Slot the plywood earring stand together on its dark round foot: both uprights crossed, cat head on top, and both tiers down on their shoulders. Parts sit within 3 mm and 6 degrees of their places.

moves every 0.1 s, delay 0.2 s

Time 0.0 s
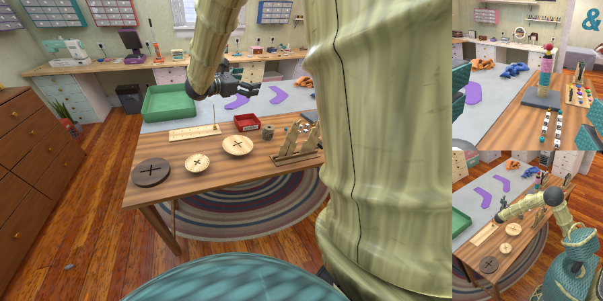C542 R524553416585507552550520416112e517466309

hold
R500498500
R500493500e500494500
R500487500e500487501
R500481499e500481500
R500477499e500479498
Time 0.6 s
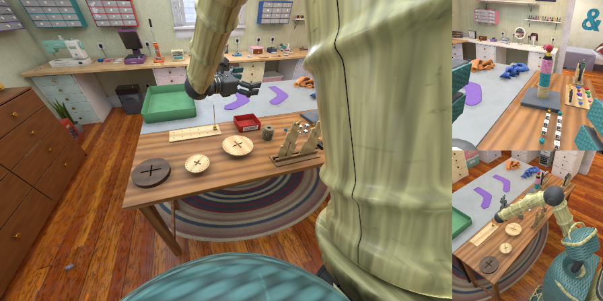C542 R524552416585507552550520416112e517467309

R500475500e501478497
R500478500e501479499
R500480500e500480500
R500480500e499480500
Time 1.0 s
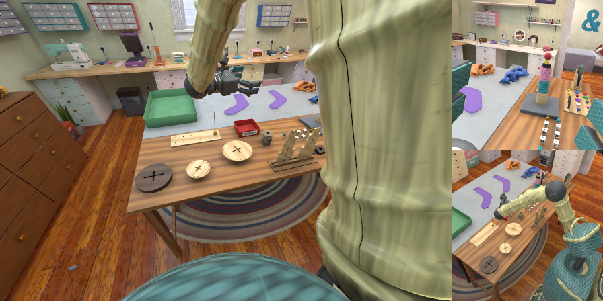C542 R524551416585507552550520416112e518466308

R499479499e500480500
R499479499e500480500
R500480500e500480500
R500480500e500480500
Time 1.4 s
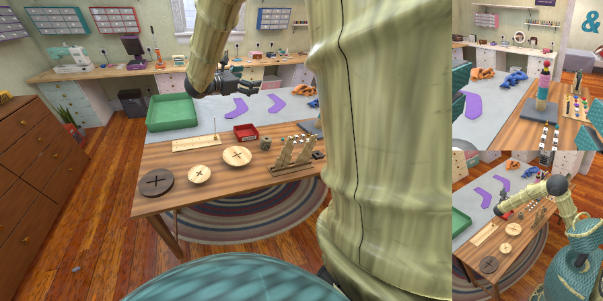C542 R523551416585507552550520416112e518466308

R500481500e500480501
R500480500e500480501
R500479500e500480500
R500480499e499480500
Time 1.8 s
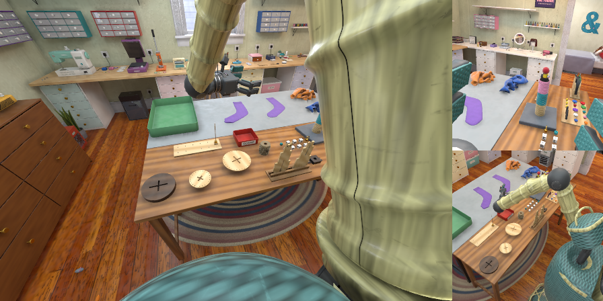C542 R524551416585507552550520416112e518466308

R500482499e499480501
R500485500e499482504
R500490500e499487503
hold
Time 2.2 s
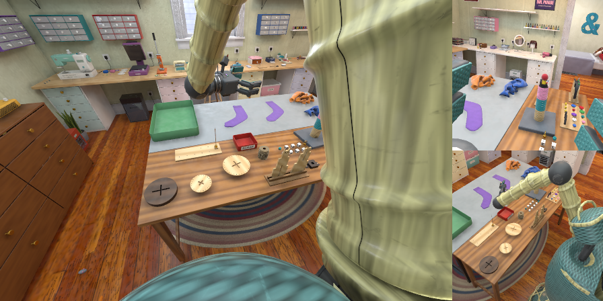C542 R524552416585507552550520416112e517467308

hold
hold
hold
hold
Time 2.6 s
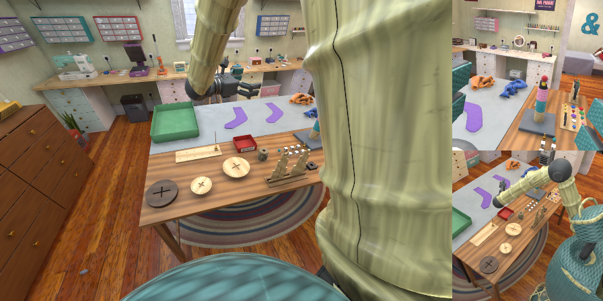C542 R524553416585507552550520416112e517466309

B498500498
B491500487
R500499499 B480501469
R503498497 B469501453
R505497496 B463502445
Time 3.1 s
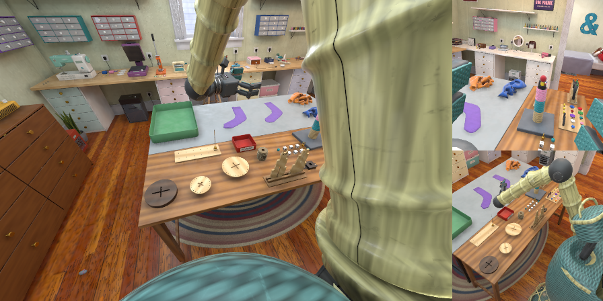C543 R524553415585507552550520415112e518466308

R502498498 B462502442
B465502447
B472501459
B483501476
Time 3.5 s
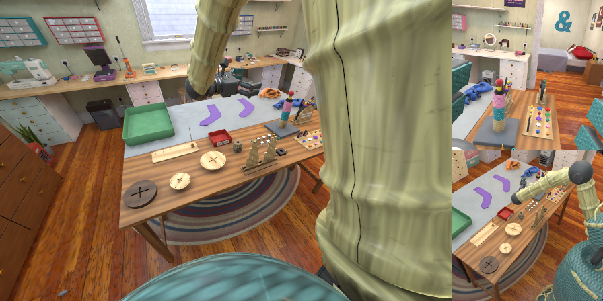C542 R524553416585507552550520416112e517466309

R496501501
R494502503
hold
hold
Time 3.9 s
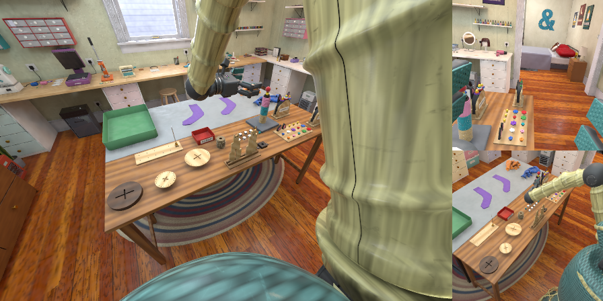C542 R524553416585507552550520416112e517466309

R502498498
hold
hold
hold
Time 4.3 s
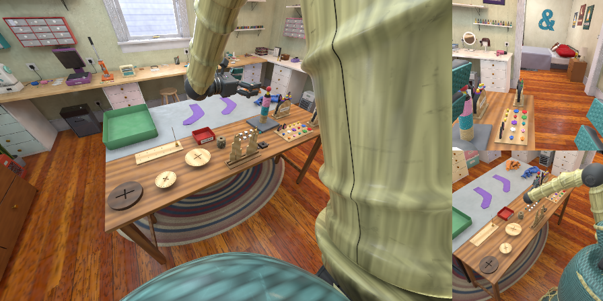C542 R523553416585507552550520416112e517466309

hold
R501510499496499504460
R501522499493499509460
R503529500490499512460e528500513
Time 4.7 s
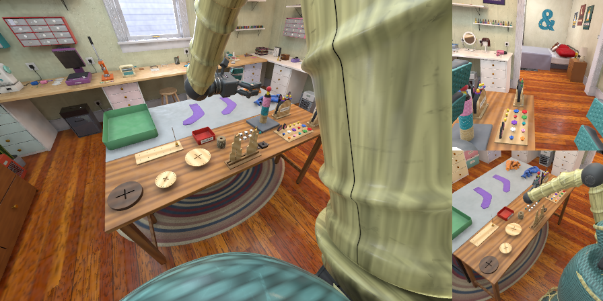C542 R524553416585507552550520416112e517466309

R503534500488498513460e535500516
R504535499488497514460e537502517
R503535498488498514468e538503517
R503535498487498515500e540506518
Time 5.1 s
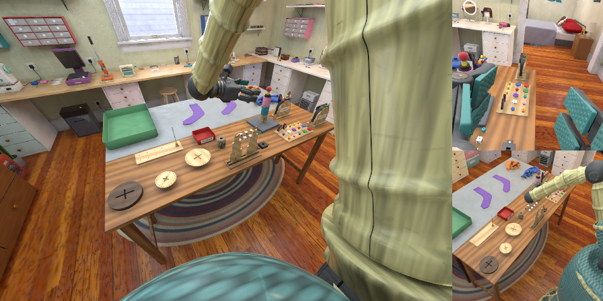C542 R525565416581528551549516414071e528466314

R503535499487498515500e541508518
R503535499488498514500e541510519
R503535498488498514500e541513519
R502535498488498515500e542515519
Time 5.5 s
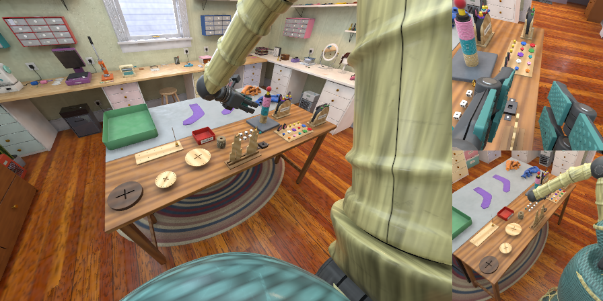C542 R526581415571554546548510413040e544468322

R502535498488498515500e543517520
R503534499487498514500e543520520
R503533499488498514500e540522519
R504530500491498511500e531520516
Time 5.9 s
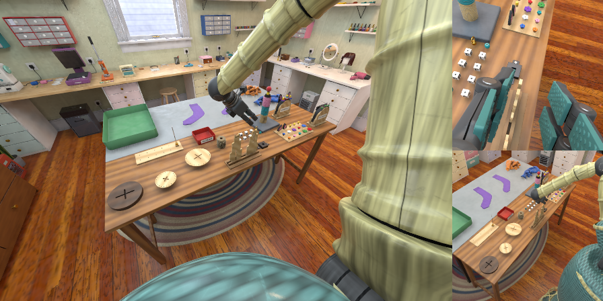C542 R527597414556575536549504413040e562475331

R506524502495499506500e520516513
R504514501498500503500e510509507
Re503502502
hold
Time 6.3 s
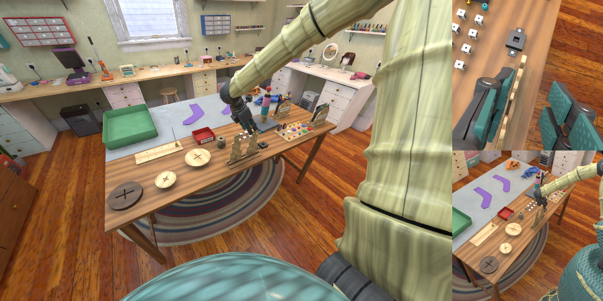C542 R529610415543587525551500414040e575483338

hold
hold
hold
R501508508
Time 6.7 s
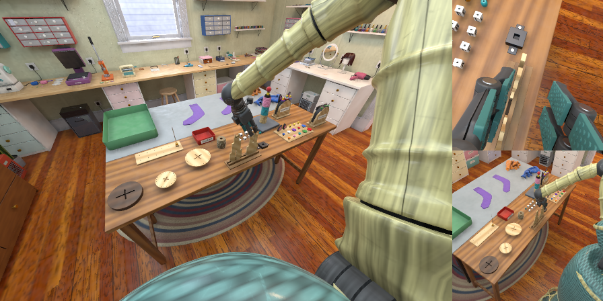C542 R530611415542587525551500414040e576484339

R503518515
R508527516e498516516
R512529512e502517515
R514529509e502516514
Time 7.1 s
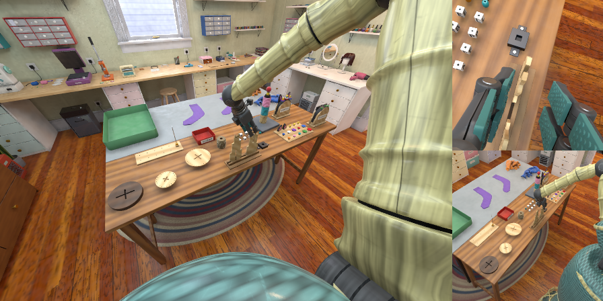C542 R530615418542587525551500414040e574487342

R513527507e501514512
R510521506e501511509
R507514504e501507506
R503506502e501503503
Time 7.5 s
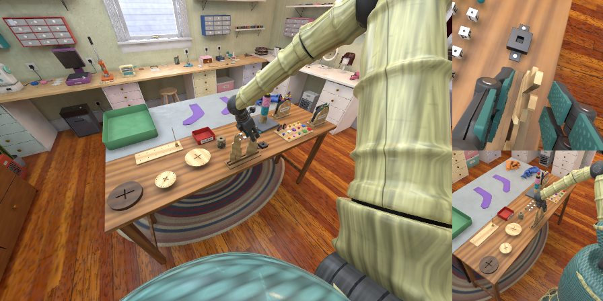C542 R536627423542587525551500414040e575494348

R500501500
hold
R500500499
hold
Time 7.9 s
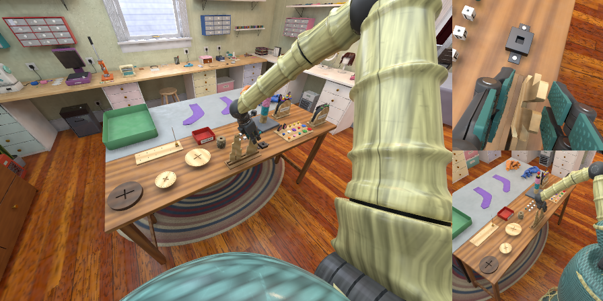C542 R538631424542587525551500414040e575496350

hold
R500499500500500500461
hold
hold
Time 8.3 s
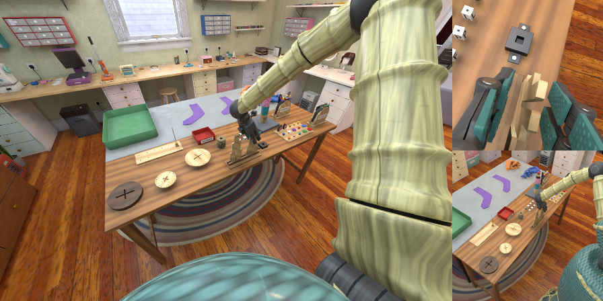C542 R538631424542587525551500414040e575496350

hold
hold
hold
R499492500
R499476499
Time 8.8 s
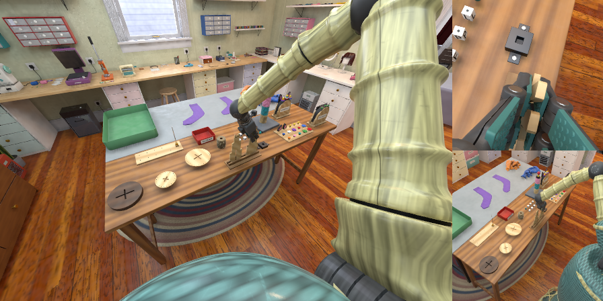C542 R538631424542587525551500414005e575496350

R495466500501503500500e504487487
R486467503501509500500
R479476507500514500500
R473484509499517500500
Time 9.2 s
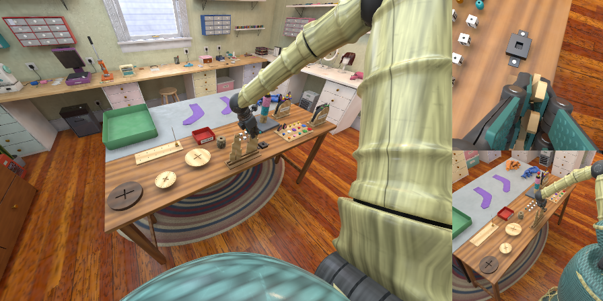C542 R537623424542587525550501413005e576492346

R473489508500518500500
R472489506500519500500e471507511
R471490504500519500500e472508510
R469491501500519500500e471507508
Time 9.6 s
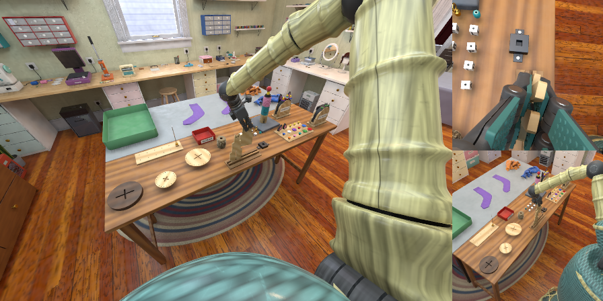C542 R527614427547587514527501404005e566491348

R468492497500518500500e472506506
R467491494500518500500e473505505
R466491492500518500500e473505504
R466492489500519500500e474504502
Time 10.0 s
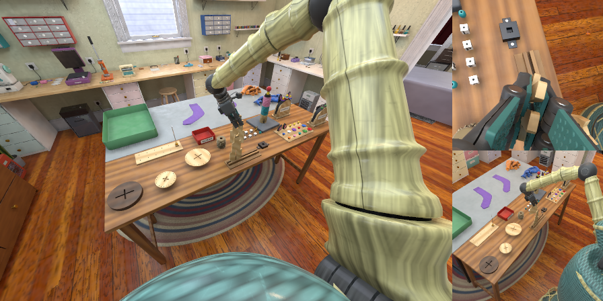C542 R513610427548587500499501400005e553495351

R465493487500519500500e476504501
R464492487500519500500e477504501
R465491487500519500500e478504501
R464492487500519501500
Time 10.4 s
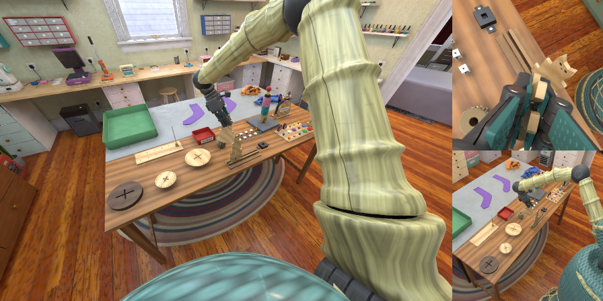C542 R498607423546587486471501404005e542497353

R465493487500518501500
R465492487499518500500
R464492487499519500500
R464493487500519500500
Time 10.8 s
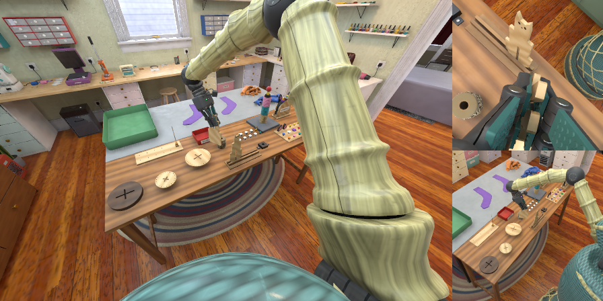C542 R482604417540588474445501417005e532498352

R465494486500519500500e486504499
R466495484500519501500
R466497484500518501500
R465499483500518501500
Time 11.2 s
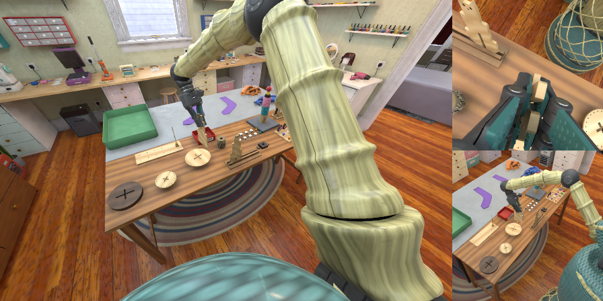C542 R467600411532587463423501436005e523500352

R465500482500519501500
R466501481500519500500
R467503481500519501500
R467505480500519501500
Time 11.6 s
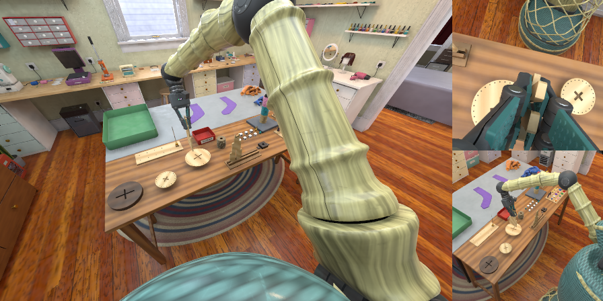C542 R451600403519588456408500460005e517500350

R468506479500519501500e493498495
R468507477500518501500e493497495
R468509477500518501500
R468510476500519501500
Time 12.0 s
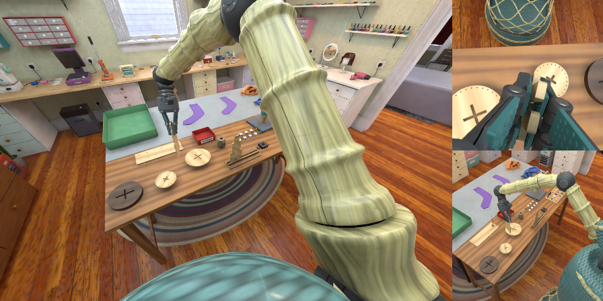C542 R436602394506588452401500487005e512499347

R468511476500519500500
R469511475500519500500
R469512475500519501500
R469511476500519501500
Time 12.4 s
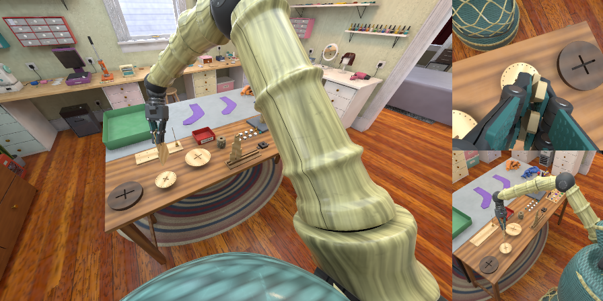C542 R422606384492587452401500515005e507497343

R468511476500519501500
R468511476501518501500
R469511476501518500500
R469511475500519500500
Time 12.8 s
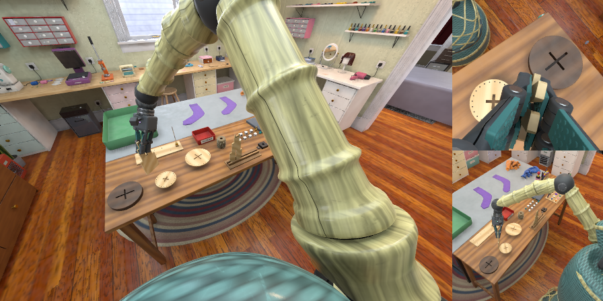C542 R408611373479587456410500543005e501495337

R469511475500519501500
R469512476501519501500
R469511477501519501500e486498487
R469511476500518501500e489501492
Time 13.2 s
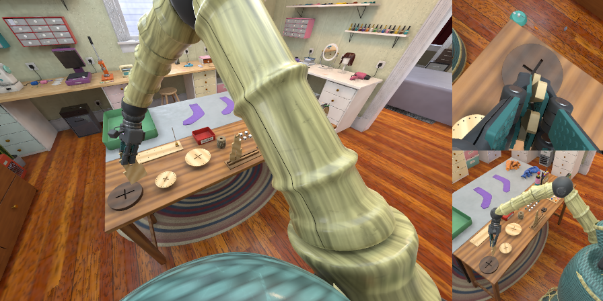C542 R394616362467587463425500567005e493492330

R475514480500515500500e490504496
R483519487500510500500e494509505
R492517494500505501500e499510510
R498508498500502501500e501505506
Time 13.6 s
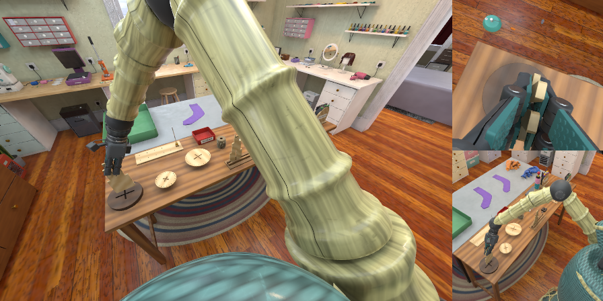C542 R381622352459587473446500584005e486493325

Re502501502
hold
R500500500
R500502500
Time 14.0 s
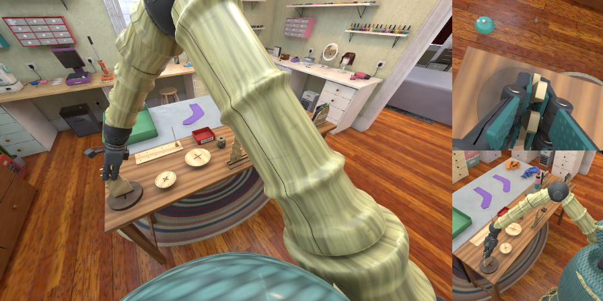C542 R379626351457587476450499587005e486496328

R500503500
R500504499500500499500
R500504499
R500505500
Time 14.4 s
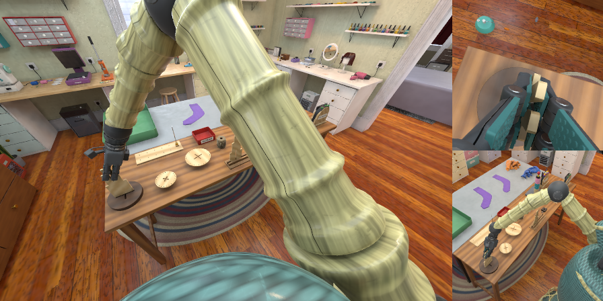C542 R379627351457587476450499586005e486496328

R500506500
R501506500
R500506500
R500505500
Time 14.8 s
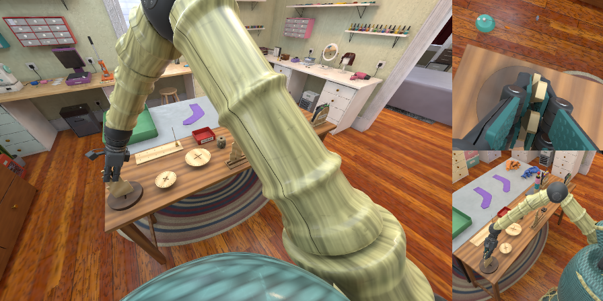C542 R379629351458587476450500586005e485497328

R500505500
R500503499
hold
hold
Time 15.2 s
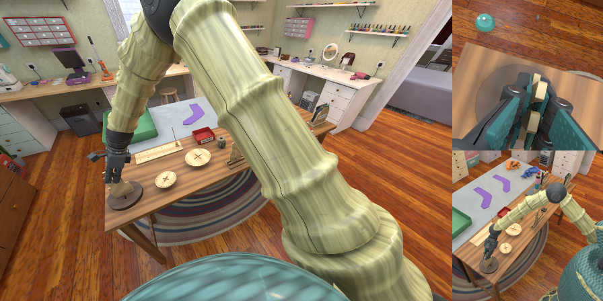C542 R379632351458587476450500586005e484499330

hold
R500502500500500500540
R500501500500500500540
R500501499500499500540
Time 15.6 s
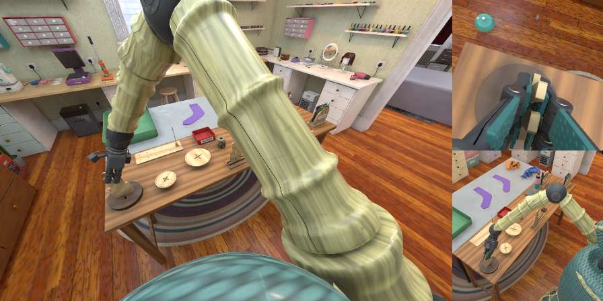C542 R379632351457587476450500587005e484499330

R500500499500499500540
R500499500500500500536
hold
R500500500
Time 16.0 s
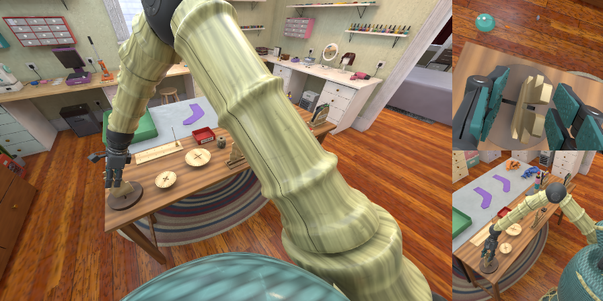C542 R379632351458587475449500586059e484499330

hold
hold
hold
R504493502
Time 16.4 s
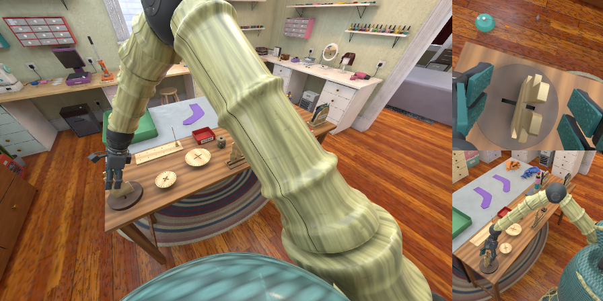C542 R379632351457587476449500586080e484499330

R510480505
R517466509
R522457512500501500500
R530462514500504500500
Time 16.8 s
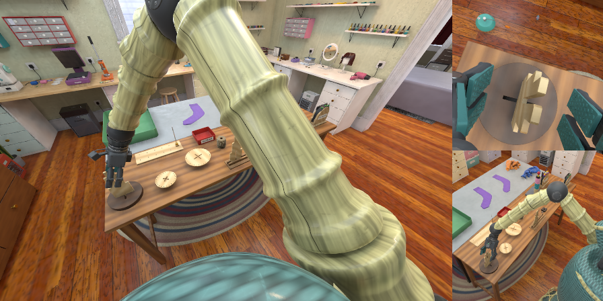C542 R381628352458587475449500586080e487496329

R541478515500509500500
R549493515500514500500
R553500515500516501500
R553503514500517501500
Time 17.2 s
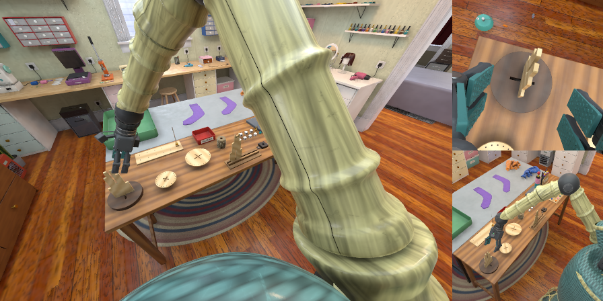C542 R394614358456587479456499590080e500484326

R553505514500517501500
R553505515500517500500
R553504515500517500500
R553503514500517500500e540491502
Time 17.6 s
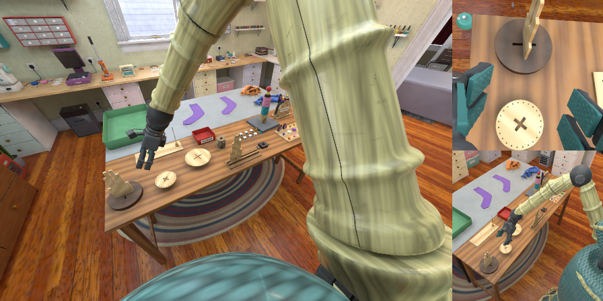C542 R418614365450586491480498598080e518477327

R554502514500518500500e541492500
R554501514500518501500e539492497
R553500514500518501500e537492494
R553498514501518500500e536492492
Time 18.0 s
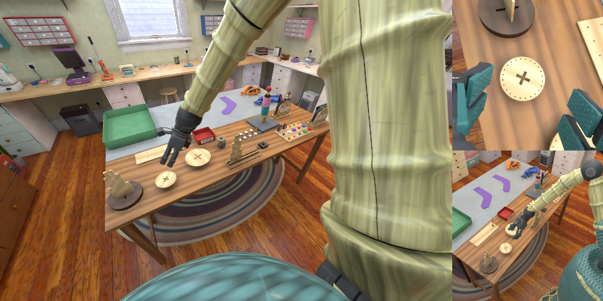C542 R442616371448586505507498600080e536473328

R553497514501518500500
R553495514500518500500
R554494513500518500500
R553492513500518500500
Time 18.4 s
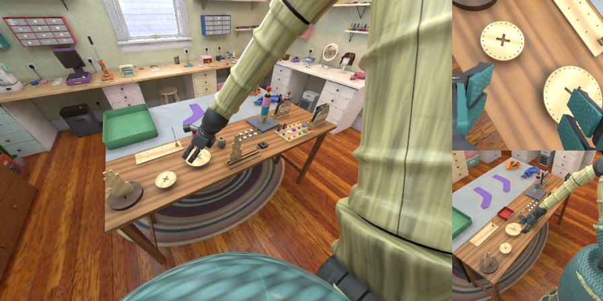C542 R465616378450584520534498594080e554471326

R553490514500518500500
R553490514501518500500
R553490514501519500500
R553490513500519500500
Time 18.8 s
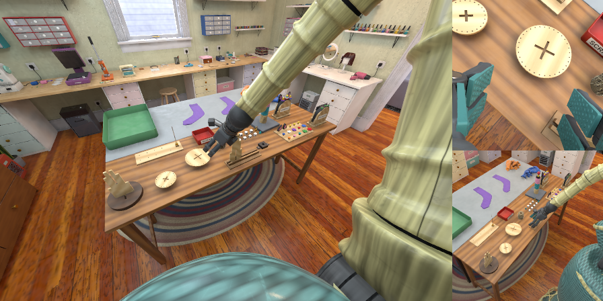C542 R489612384456584532558499581080e569467318

R552489513500518501500
R546492513501517500500
R533499514501513500500
R518504512500507499500
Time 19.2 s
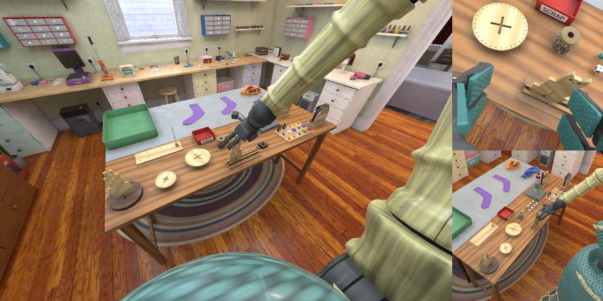C542 R513608390465583543578500562080e580464309

R507503507500503499500
hold
hold
hold
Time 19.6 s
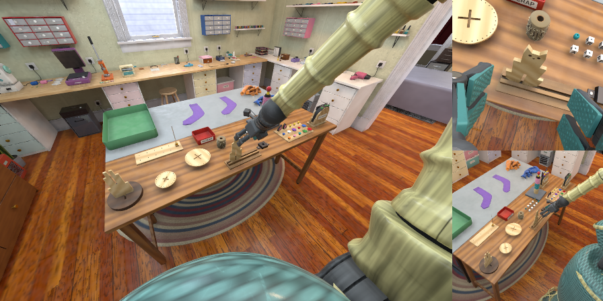C542 R523609394471583548585500552080e582464308

hold
R499500500
R498499500
hold
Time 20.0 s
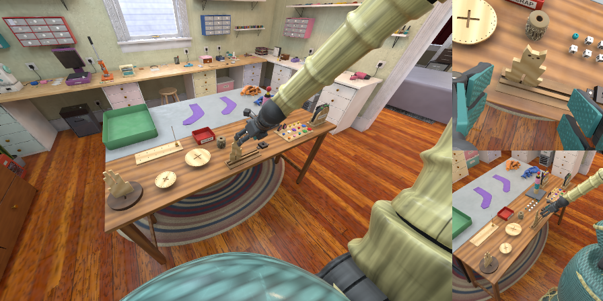C542 R523609394471583548586500552080e582464308

R499500500
hold
hold
R496512506e501509516
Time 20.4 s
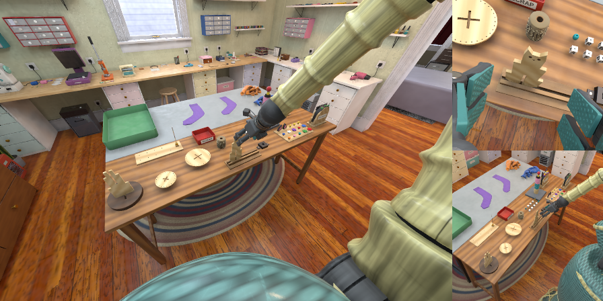C542 R522609394471583548586500552080e582464308

R491525514e505520533
R489533520e509528542
R488534520e510532544
R488534519500500501500
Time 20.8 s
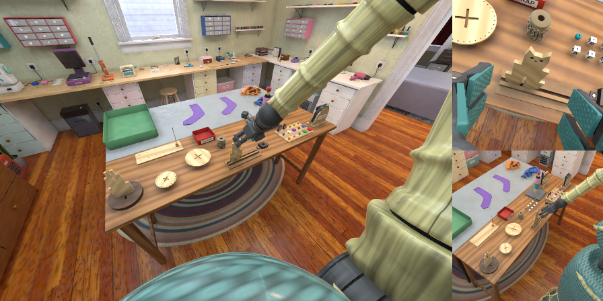C542 R521614397471583548586500552080e582468315

R488532518
R491526516
R493518511
R496508504
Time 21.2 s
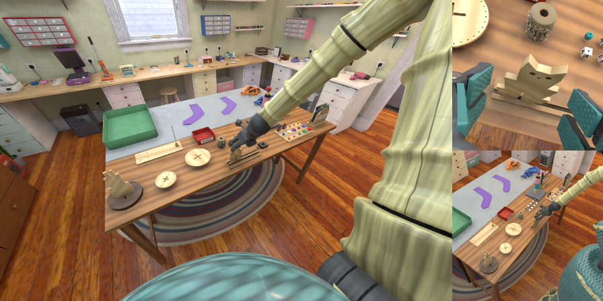C542 R515629405471583547586500552080e585482334

hold
hold
hold
hold
